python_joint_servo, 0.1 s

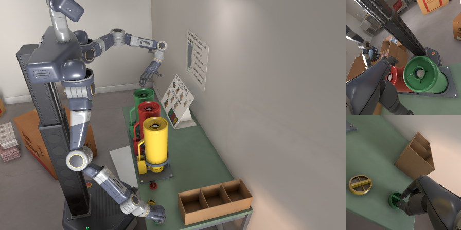R joints -80 -28 91 39 103 -29 -93, 345 -473 643, 7 0 -100, 100 0 7, 0, tips 15 39 124, 16 56 126, 6 43 73, -10 40 65, -21 39 58. L joints 43 91 -97 67 123 -101 -128, 466 239 1062, 10 -4 -99, 88 47 6, 96, tips 15 36 106, 21 -130 107, 4 -131 108, -13 -131 105, -31 -125 84. Torso joints 679. Base. Camera 218 -1157 1779, 23 79 -57, 96 -26 2
right.servo_j([-1.388, -0.493, 1.585, 0.682, 1.803, -0.506, -1.631])
right.gripper.move(0.000)
right.move_thumb(0.015, 0.039, 0.124)
right.move_index(0.016, 0.056, 0.126)
right.move_middle(0.006, 0.043, 0.073)
right.move_ring(-0.010, 0.040, 0.065)
right.move_little(-0.021, 0.039, 0.058)
left.servo_j([0.748, 1.596, -1.694, 1.175, 2.147, -1.767, -2.240])
left.gripper.move(0.096)
left.move_thumb(0.015, 0.036, 0.106)
left.move_index(0.021, -0.130, 0.107)
left.move_middle(0.004, -0.131, 0.108)
left.move_ring(-0.013, -0.131, 0.105)
left.move_little(-0.031, -0.125, 0.084)
torso.move(0.679)
base.move(0.000, 0.000, 0.000)

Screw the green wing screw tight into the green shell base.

right.move_thumb(0.016, 0.050, 0.120)
right.move_index(0.018, 0.046, 0.122)
right.move_middle(0.006, 0.043, 0.070)
right.move_ring(-0.010, 0.040, 0.062)
right.move_little(-0.021, 0.039, 0.056)
left.move_middle(0.004, -0.131, 0.107)
left.move_ring(-0.012, -0.130, 0.105)
